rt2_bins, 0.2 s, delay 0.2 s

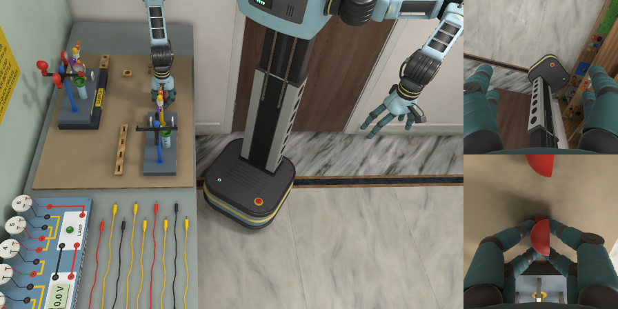R 325 -308 29, 5 4 -100, -58 82 0, 9, tips 18 -12 131, 19 13 131, -19 6 130, -19 -6 130. L 251 469 324, 0 0 -100, 77 -64 0, 112, tips 19 66 131, 19 -66 131, -19 -66 131, -19 66 131. Base. Camera 1180 408 1139, -56 -26 -79, -51 85 8

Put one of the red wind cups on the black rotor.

0 128 128 144 128 128 128 255 128 128 128 128 128 128 128 128 128 128 128 128 128 128 128 128 128 128 0 128 128 128 128 128 128 128 128 128 128 128 128 128 128 128
